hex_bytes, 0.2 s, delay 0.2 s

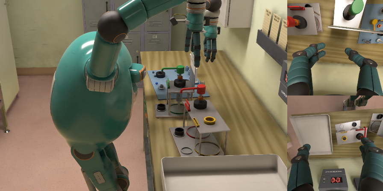R 167 419 1192, 0 100 0, -4 0 100, 126, tips 0 -75 146, 12 74 147, -12 74 147. L 286 558 1576, -2 100 1, -8 -1 100, 50, tips 0 34 146, 12 -33 147, -12 -33 147. Base. Camera 868, 0 43 90, 100 0 0

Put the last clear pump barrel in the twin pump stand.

8008008008008008000008008008008008008008008008007ECABB8D580D80481998A800800800800800800800800800800800800
